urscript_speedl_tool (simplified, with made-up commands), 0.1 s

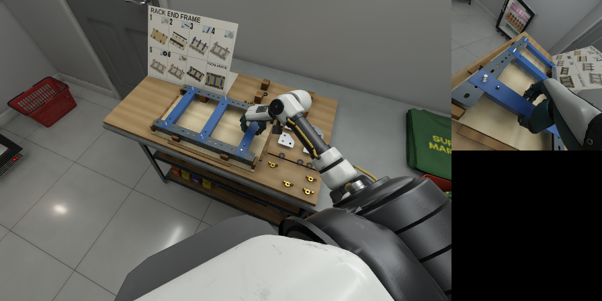R 98 637 497, -6 100 5, -91 -8 42, 30, tips 14 24 124, 24 68 125, 5 69 125, -10 43 56, -22 42 51. Base. Head -26 57. Camera 709, 0 84 54, 100 0 0

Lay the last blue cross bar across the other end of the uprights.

speedl(in_tool([0.001, 0.004, -0.056, 0.09, 0.22, -0.16]), a=5)
rq_move(216)
set_thumb([0.000, 0.000, 0.000])
set_index([0.000, 0.000, 0.000])
set_middle([0.000, 0.000, 0.000])
set_ring([0.000, 0.000, 0.000])
set_little([0.000, 0.000, 0.000])
set_base([0.000, 0.000, 0.00])
set_head([0.00, 0.00])
